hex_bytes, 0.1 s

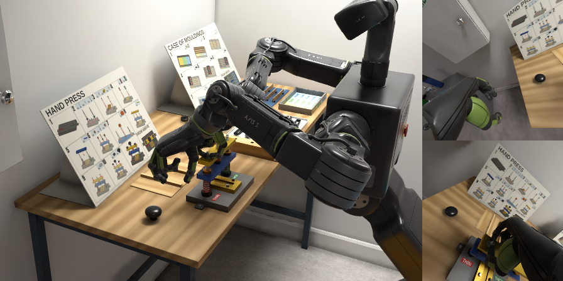R 5 695 1336, -1 100 -1, -90 -1 44, 4, tips 18 32 107, 20 56 108, 6 45 62, -10 43 56, -22 42 51. L -65 593 1049, -1 100 0, 100 1 -10, 36, tips 14 -21 124, 24 -72 125, 6 -72 126, -10 -40 66, -21 -39 60. Base. Camera 828, 1 43 90, 100 -2 0

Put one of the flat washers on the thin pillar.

800800800800800800FFF8087ED813800800800800800800800800800800800800800800800800800800A1C800800800800800800800800800800800800800800800800800800
